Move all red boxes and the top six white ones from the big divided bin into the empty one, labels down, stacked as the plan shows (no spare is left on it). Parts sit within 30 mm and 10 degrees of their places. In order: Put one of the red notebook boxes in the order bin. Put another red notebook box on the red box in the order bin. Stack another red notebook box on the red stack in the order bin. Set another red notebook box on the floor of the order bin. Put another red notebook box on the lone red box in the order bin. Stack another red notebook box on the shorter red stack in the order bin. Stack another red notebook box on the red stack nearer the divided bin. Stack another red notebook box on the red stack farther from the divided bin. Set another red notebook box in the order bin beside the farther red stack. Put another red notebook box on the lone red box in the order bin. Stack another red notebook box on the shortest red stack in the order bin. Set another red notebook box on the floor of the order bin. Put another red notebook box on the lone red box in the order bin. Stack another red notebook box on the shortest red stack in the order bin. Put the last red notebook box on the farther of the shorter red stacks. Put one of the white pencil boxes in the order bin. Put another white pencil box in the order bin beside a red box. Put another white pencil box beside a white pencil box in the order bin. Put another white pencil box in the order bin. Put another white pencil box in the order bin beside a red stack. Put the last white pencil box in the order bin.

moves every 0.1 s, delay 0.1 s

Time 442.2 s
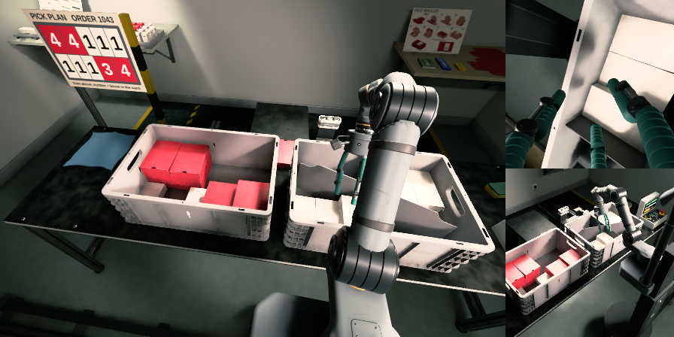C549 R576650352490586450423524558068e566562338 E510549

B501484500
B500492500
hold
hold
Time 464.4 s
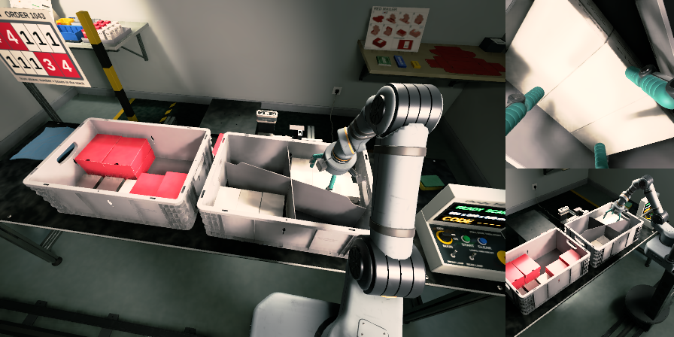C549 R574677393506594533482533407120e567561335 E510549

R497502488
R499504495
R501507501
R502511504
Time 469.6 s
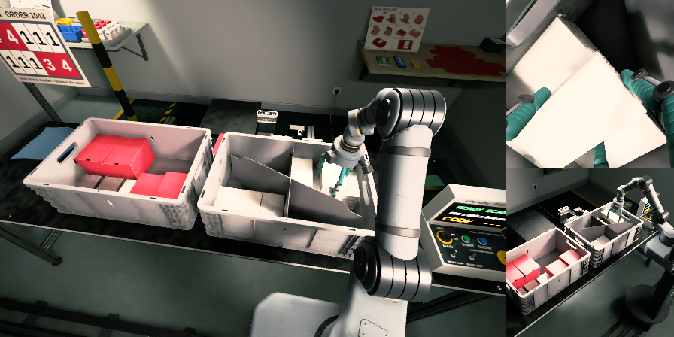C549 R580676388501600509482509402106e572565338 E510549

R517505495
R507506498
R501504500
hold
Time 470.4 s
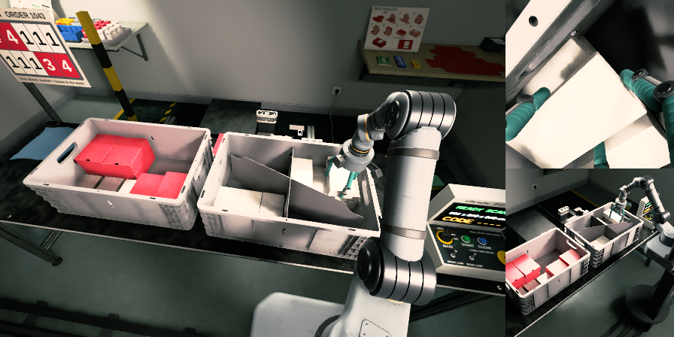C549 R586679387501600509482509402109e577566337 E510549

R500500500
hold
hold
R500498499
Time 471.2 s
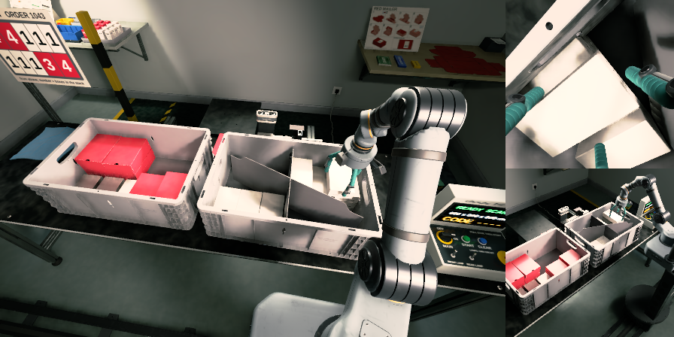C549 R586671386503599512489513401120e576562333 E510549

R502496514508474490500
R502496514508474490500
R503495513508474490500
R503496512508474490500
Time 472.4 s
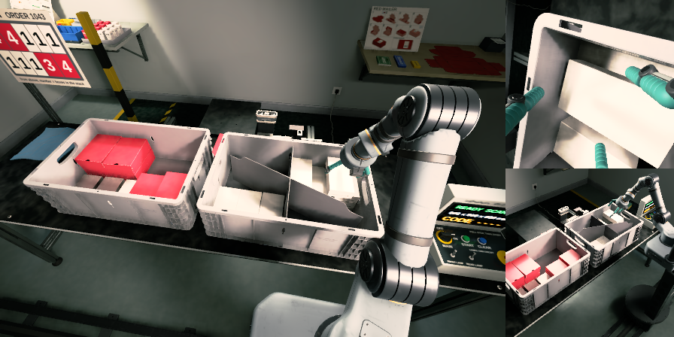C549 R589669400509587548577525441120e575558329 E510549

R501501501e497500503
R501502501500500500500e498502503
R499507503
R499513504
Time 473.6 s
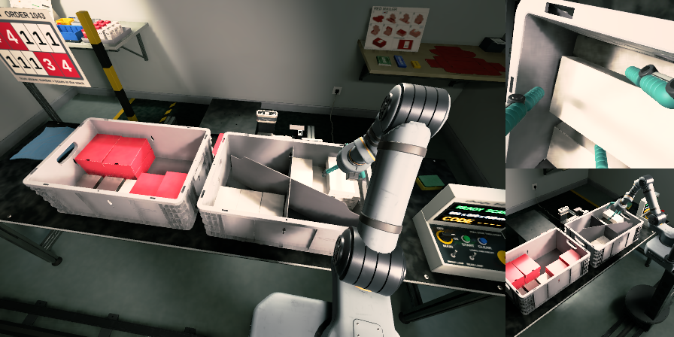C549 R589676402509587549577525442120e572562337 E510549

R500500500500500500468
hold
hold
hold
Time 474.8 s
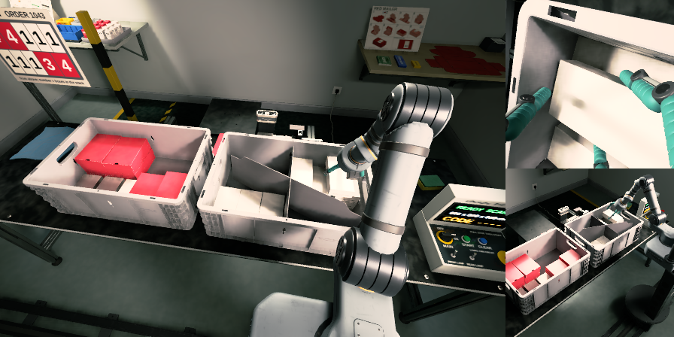C549 R590675402509587549577525441105e573562336 E510549

R500487500
R499490500
R500492500501500500500
R501492501e508499491
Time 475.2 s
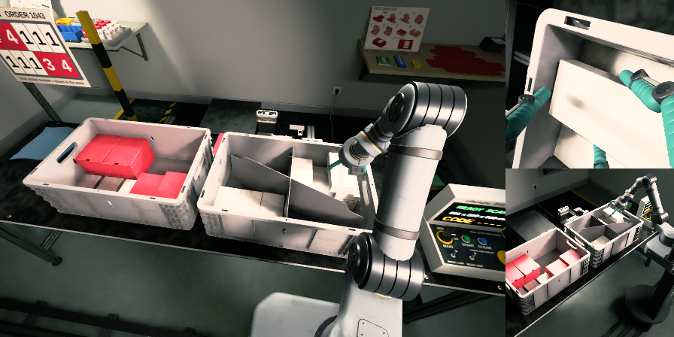C549 R590670402510587549577524441105e574559332 E510549

R500493500e512502488
R500492499e509501489
R499492498e505499491
R497492500e503499493
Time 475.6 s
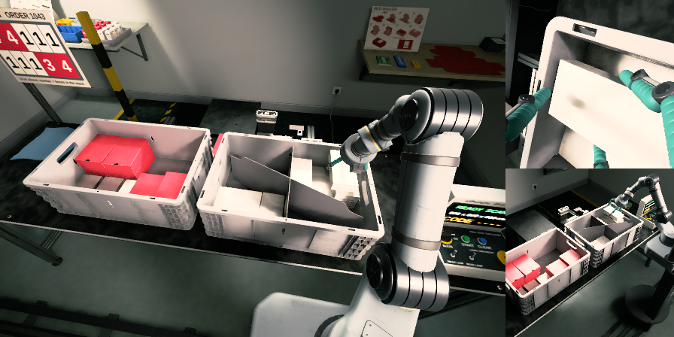C549 R590667403510586549577525441105e577559328 E510549

R498492500e502499494
R499492499e501498494
R499492500e501498494
R498492500501500500500e500498495
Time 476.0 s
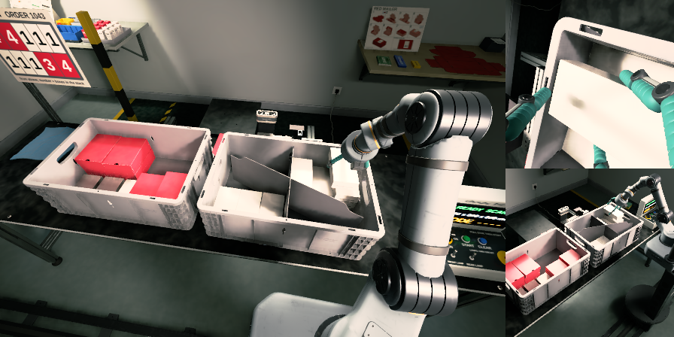C549 R589664403510587549577525441105e578558325 E510549

R498490500
R499484500
R499475500
R496462500
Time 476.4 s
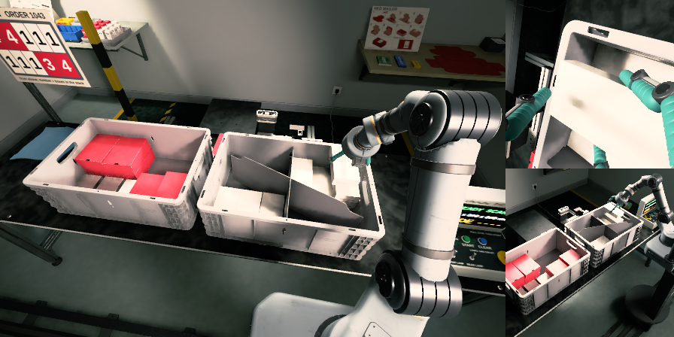C549 R589658403510586550577525442105e578557322 E510549

R493455501
R480461506500499500500
R467473512
R460487516500499500500
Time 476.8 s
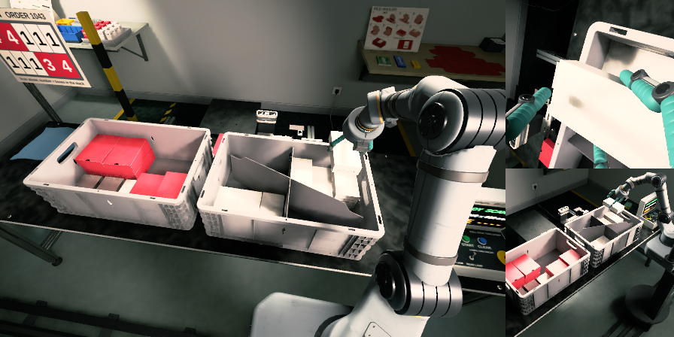C549 R583642405509586550578525442105e575552316 E510549

R459496517
R466500513501499500500
R476499509501498500500
R488499504
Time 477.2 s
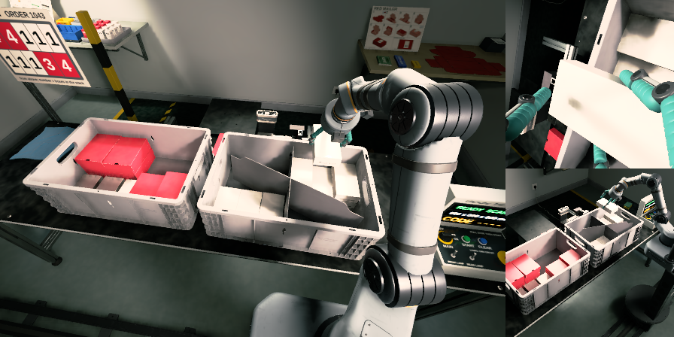C549 R568640411508586550578525443105e567552320 E510549

R496499501
hold
hold
B500502500
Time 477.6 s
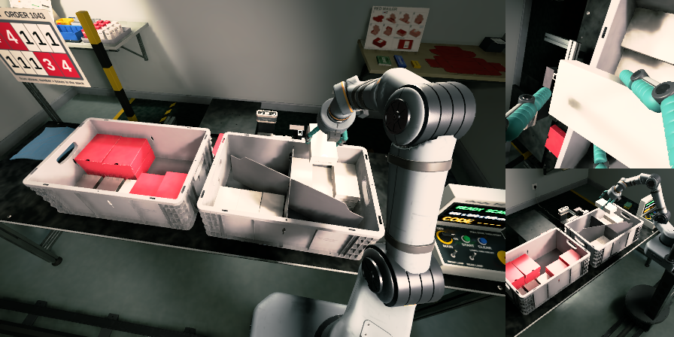C549 R565640412507586550579526444105e565553321 E510549

B500507500
B500514500
B500522500
B499529500
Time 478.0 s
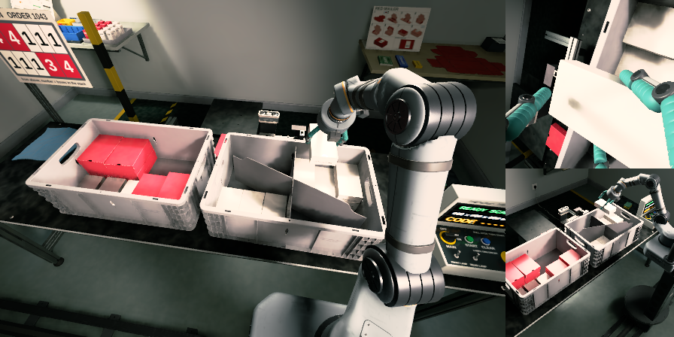C549 R565640412507586550579526444105e566553321 E510549

B498536500
B499543500
B499549500
B498553500
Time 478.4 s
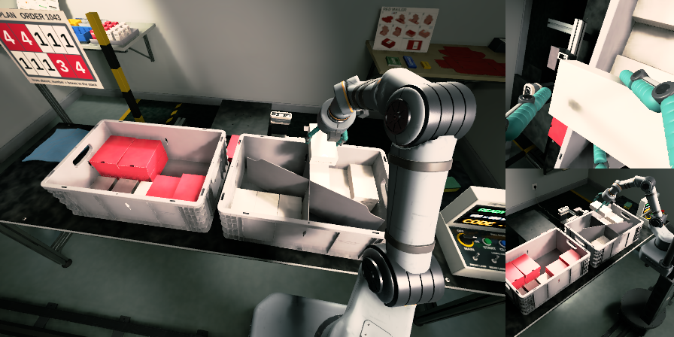C549 R565640412507586551579526444105e567553321 E510549

B498558500
B499562500
B498566500
B497569500
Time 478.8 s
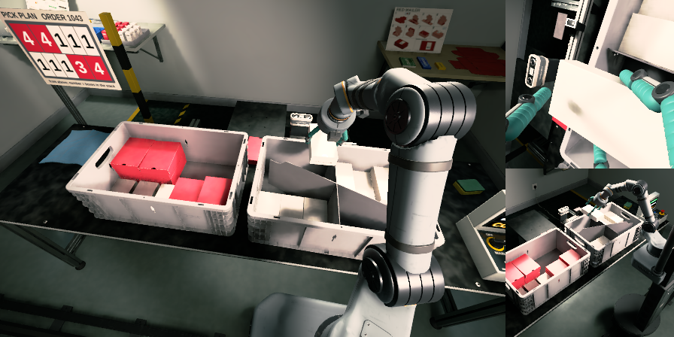C549 R565640412507586551579526444105e568553321 E510549

B498571500
B499572500
B498572500
B497572500
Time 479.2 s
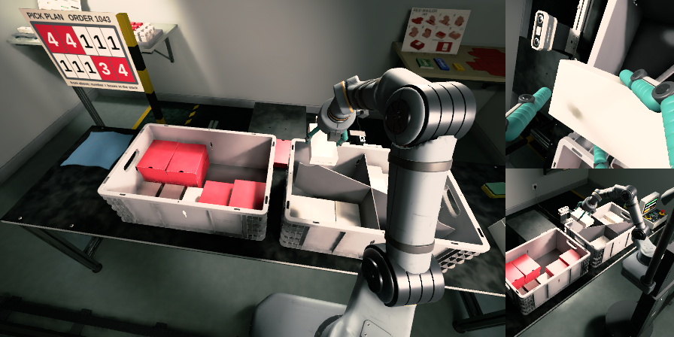C549 R565640412508586550579526444105e569553320 E510549

B498570500
B498568500
R501500500499500500500 B498566500
B499563500
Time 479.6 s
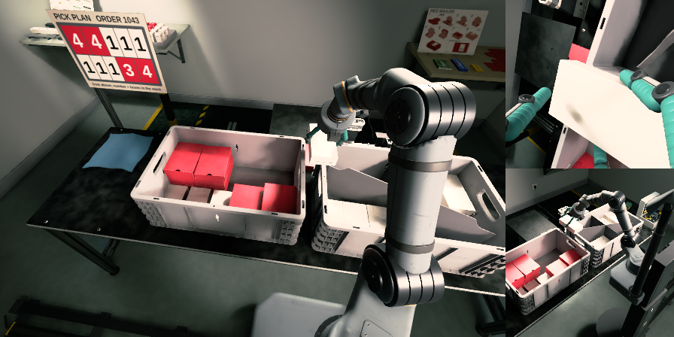C549 R565640412508586550579526444105e569553320 E510549

B498558500
B498553500
B499548500
B499542500
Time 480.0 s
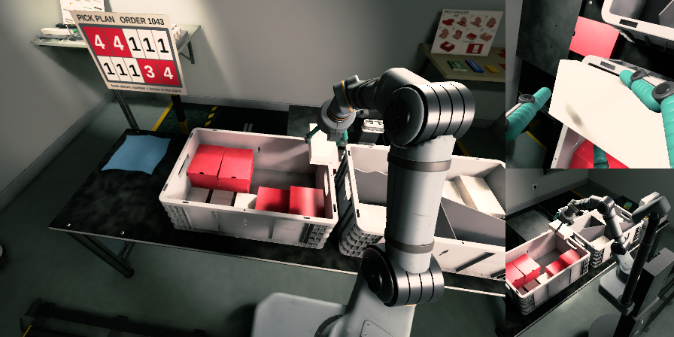C549 R566640412508586550579525444105e568553321 E510549

B499536500
B499529500
B499522499
B499514500
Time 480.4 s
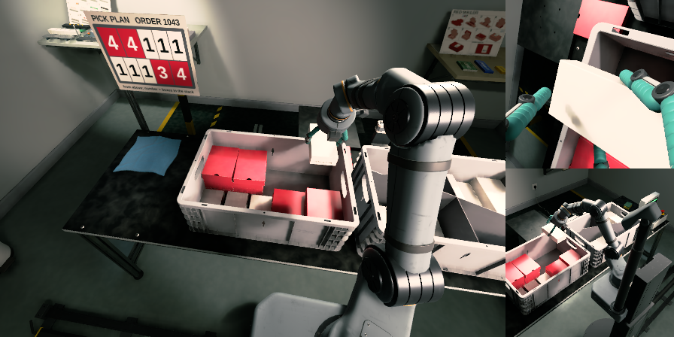C549 R566640412508586550579525444105e567553321 E510549

B500507500
hold
hold
hold
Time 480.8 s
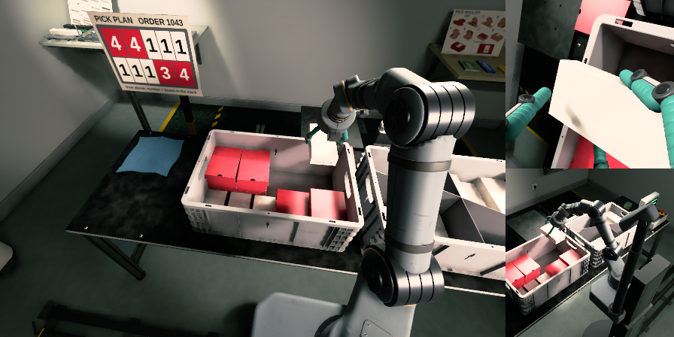C549 R565640412508586550579525444105e565553321 E510549

R499498499
hold
hold
hold
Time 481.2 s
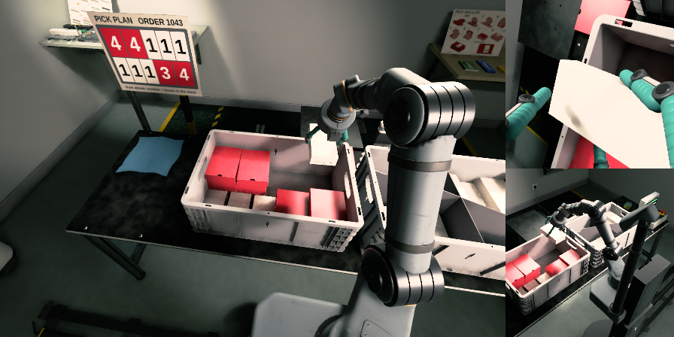C549 R565640412508586550579525444105e565553321 E510549

R499513495498500500500
R498530492497500500500
R499543496
R501548501
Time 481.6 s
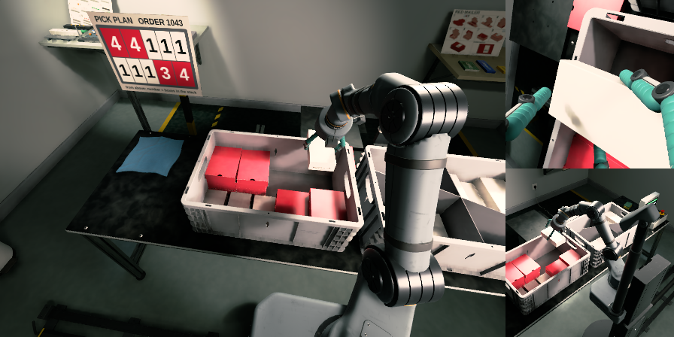C549 R565649410508587548579524444105e565554323 E510549

R502550504
R502550504
R501550502
R500551500
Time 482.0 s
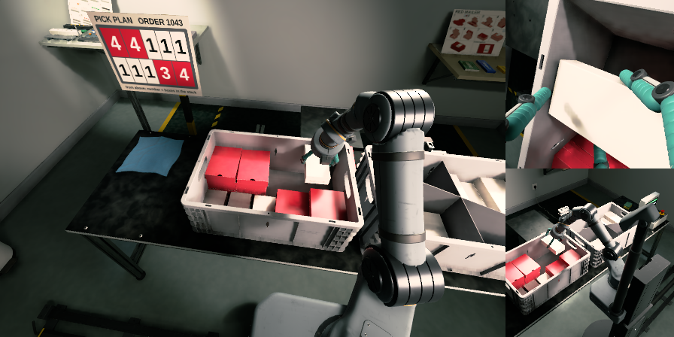C549 R566671412508587548579524443105e564563334 E510549

R501549498500500501500
R501544498
R500535499
R500526499500500500500
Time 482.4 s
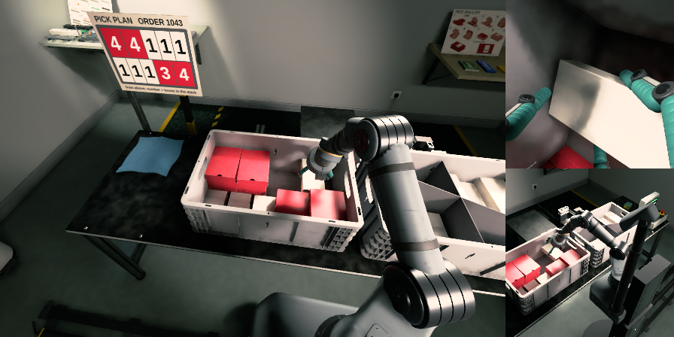C549 R566691412508587548579524443105e567580339 E510549

R500519499
R501516499
R501516499
R501516499
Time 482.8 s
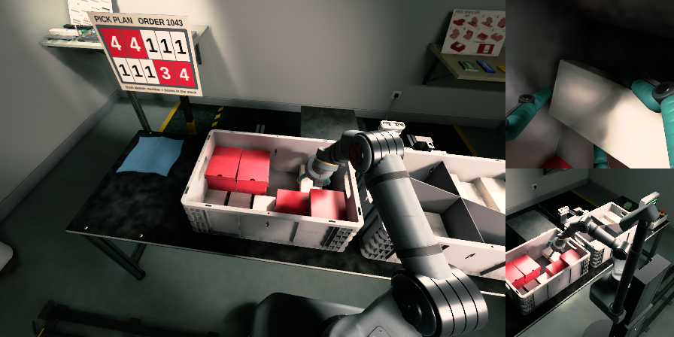C549 R567700412508587548579524443105e567590339 E510549

R500515500
R500513500
R500508499
hold
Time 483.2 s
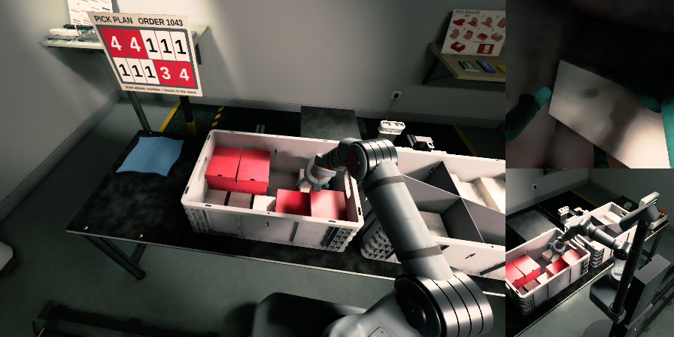C549 R567706412508587548579524443105e568597340 E510549

hold
hold
R500499500500500500500
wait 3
R500500500500500500511
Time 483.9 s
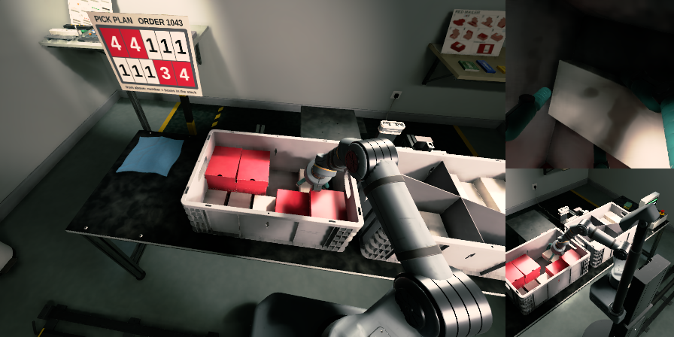C549 R567707412508588548578524443105e568597340 E510549

hold
hold
hold
hold
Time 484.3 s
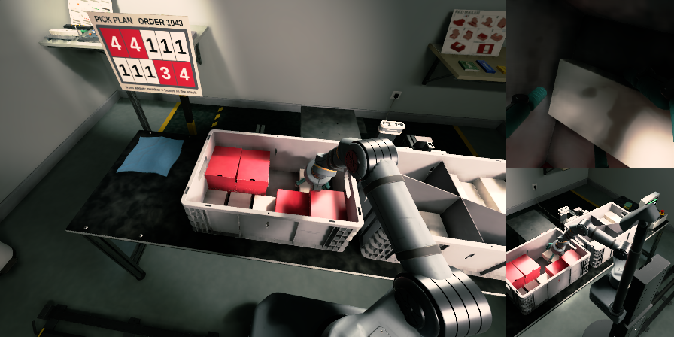C549 R567707412508588548578524443116e568597340 E510549

R499496500500500494500
R497490500499500488500
R494488501498500485500
R496491501498500484500
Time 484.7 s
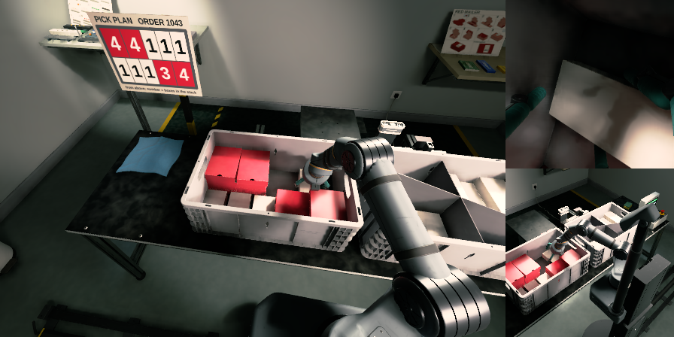C549 R566705412515587547580517443116e564596341 E510549

R497493501498500484500
R497493500498501485500
R496495500499501490500
hold
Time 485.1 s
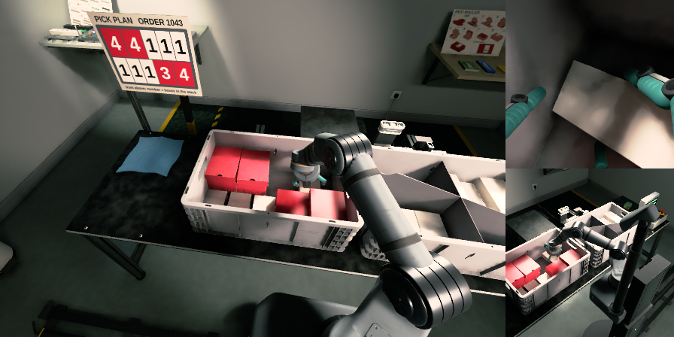C549 R565701412533583544582497443116e553595344 E510549

R501500500500500499500
R500500500
R499500500500500500460
R499502495500500500460
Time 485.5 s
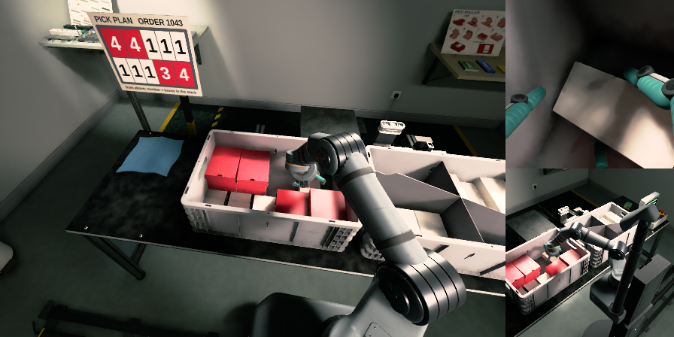C549 R564701412537582543582494442116e551596344 E510549

R501505489500500500460
R505504490500500500460
R509502495500500499466
R511501498
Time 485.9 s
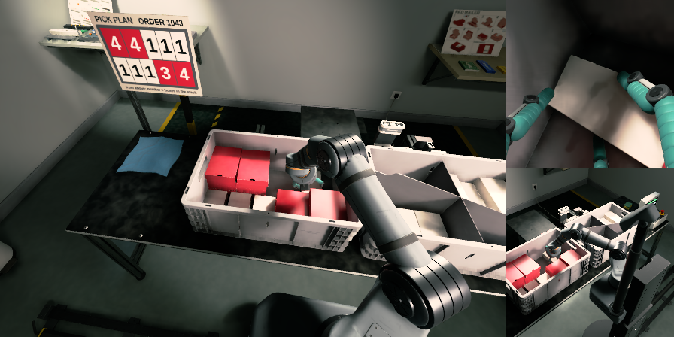C549 R565702409537582543581494442093e551596343 E510549

R512500498
R515499498
R517500498
R517500498
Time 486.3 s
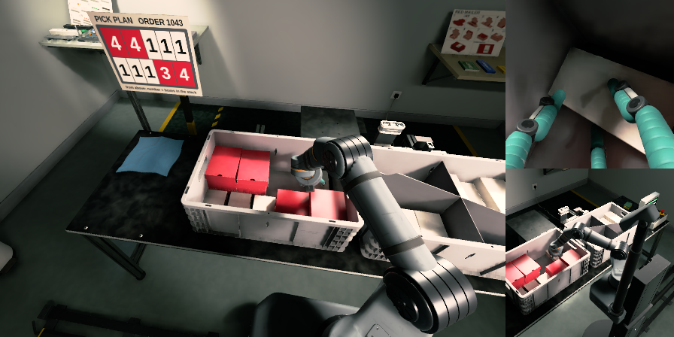C549 R570702408537582544582494443068e555596342 E510549

R516500498
R512500498
R508500498
R504500499
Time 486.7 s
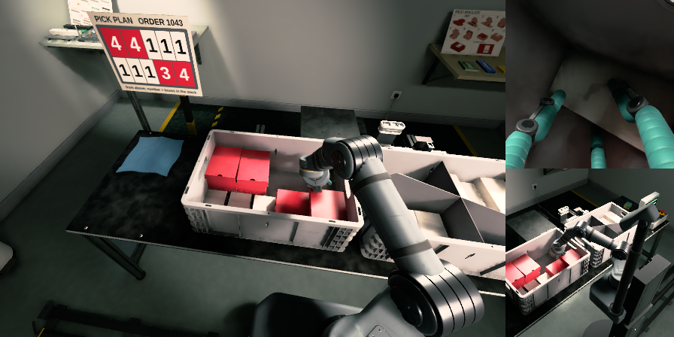C549 R576702408537582544582494443068e559595340 E510549

hold
R501500500
R497499500
R494489499
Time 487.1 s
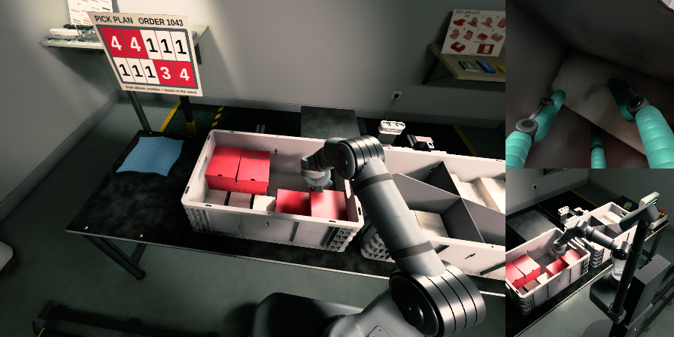C549 R577702407537582544582494443068e560595340 E510549

R493475498500500500500
R492463497500500502500
R492456496500500504500
R492452495500500508500
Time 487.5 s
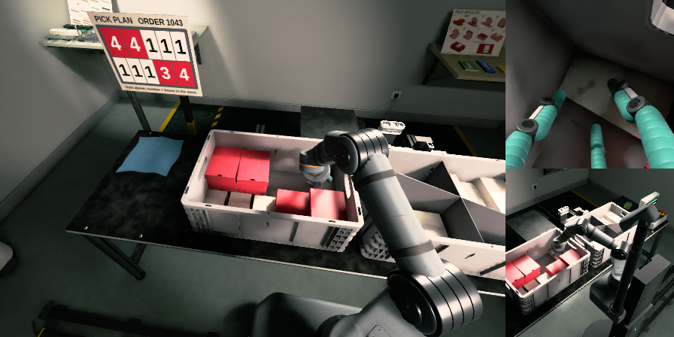C549 R574692407536582544582495443068e559587338 E510549

R493451494501500510500
R493451494501500511500
R493452494501501512500e514461476
R492454494501501512500e513466475
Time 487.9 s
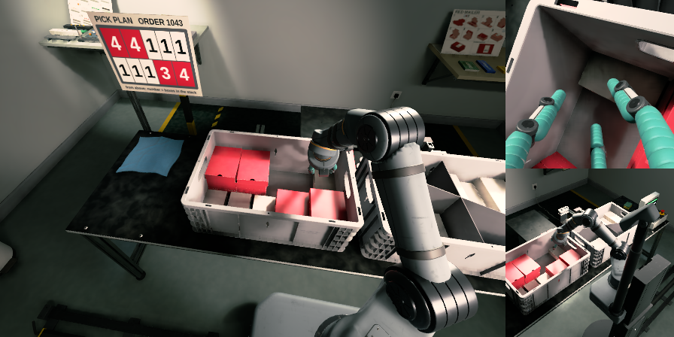C549 R571672404525585546582507443068e563568330 E510549

R493456494501500511500e512471475
R493464496501499509500
R495473497500500507500
R497485499500500504500
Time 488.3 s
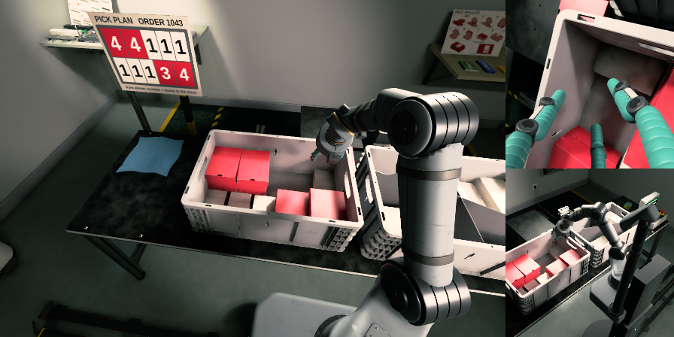C549 R568653402511587548580521443068e568556319 E510549

hold
R500500500
hold
R499500500500500500520
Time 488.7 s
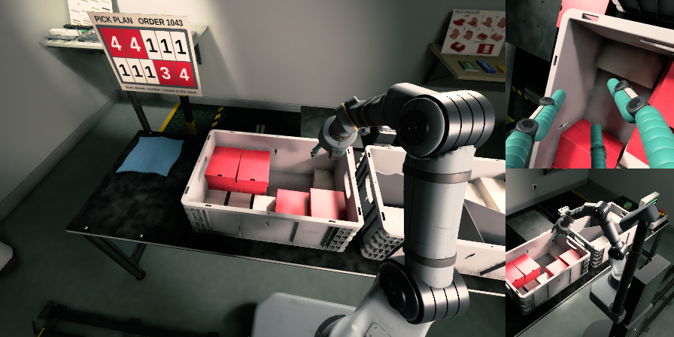C549 R567650401508588548579524443068e569554317 E510549

R493499500499504502500
R484498499498509504500
R476498499497513505500
R471498499497515506500
